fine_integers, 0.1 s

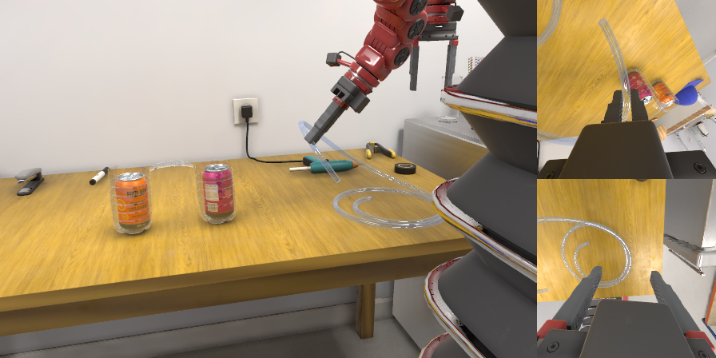R 673 -269 275, 0 0 -100, -17 -99 0, 70. L 604 38 187, 14 62 -77, -72 60 35, 11. Camera -276 307 391, 94 -18 -30, -20 -98 -3
67348,-26948,27523,-31275,2708,31,6978,60372,3797,18723,-9790,24553,7807,1105

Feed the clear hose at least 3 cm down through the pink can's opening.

67338,-26934,27516,-31286,2705,30,6978,62325,7811,22248,-9594,21284,9234,825
